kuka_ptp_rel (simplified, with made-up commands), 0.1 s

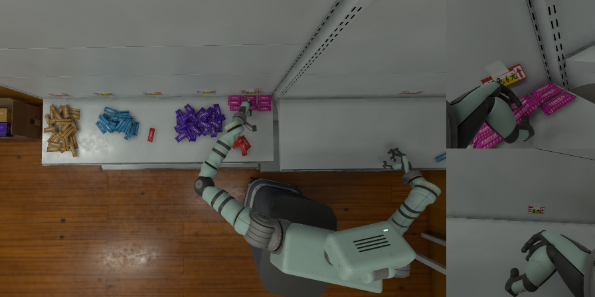R joints 14 32 22 129 83 -99 72, 474 -295 127, 16 59 -79, 97 -25 0, 22, tips 13 15 91, 14 63 92, 5 37 62. L joints 26 58 -16 96 59 -42 55, 601 337 24, 26 -39 -88, -96 -20 -19, 12, tips 14 -22 91, 15 -55 92, 5 -37 53. Torso joints 152. Base. Camera 323 409 1174, 4 2 -100, 20 -98 -1

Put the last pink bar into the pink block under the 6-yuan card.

L: GRIP(8.5)
